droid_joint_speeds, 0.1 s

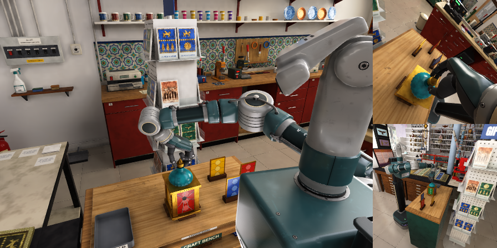R joints 107 -20 -102 62 96 -116 153, 482 180 1026, 0 0 -100, 23 -97 0, 24, tips 15 24 124, 24 64 126, 6 62 126, -10 40 66, -22 39 59. Torso joints 670. Base. Camera -198 266 1482, 91 -15 -40, -17 -99 -2

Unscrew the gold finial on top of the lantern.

[0.00, 0.00, 0.00, 0.00, 0.00, 0.00, 0.00, 0.93, 0.000, 0.077, -0.020, -0.011, -0.037, -0.011, 0.000, -0.027, -0.007, 0.000, 0.011, -0.020, 0.008, 0.000, -0.021, 0.000, 0.000, 0.000, 0.00]
